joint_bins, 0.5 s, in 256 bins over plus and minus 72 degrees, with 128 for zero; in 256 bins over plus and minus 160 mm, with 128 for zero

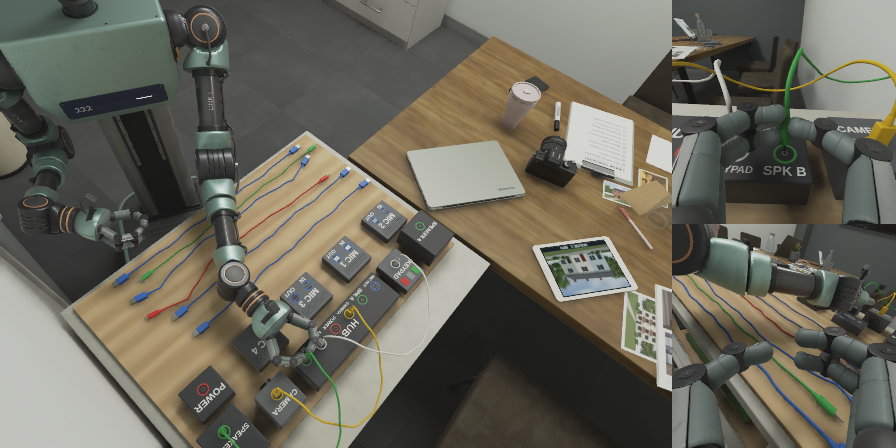R joints -18 -2 130 70 -73 6, 401 -20 96, 40 90 -16, 88 -33 33, 17, tips 0 -18 129, 12 17 130, -12 16 130. L joints 39 -11 53 94 34 -12, 815 238 88, 89 44 -9, 44 -90 0, 3, tips 0 12 130, 12 -7 131, -12 -9 131. Torso joints 558. Base. Camera 1038 126 1006, -47 27 -84, 38 92 8

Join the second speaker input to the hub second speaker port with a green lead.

128 128 128 128 128 128 35 128 128 128 128 128 128 128 128 128 129 128 124 124 128 134 1 128 127 127 128 128 127 128 129 127 128 128 128 128
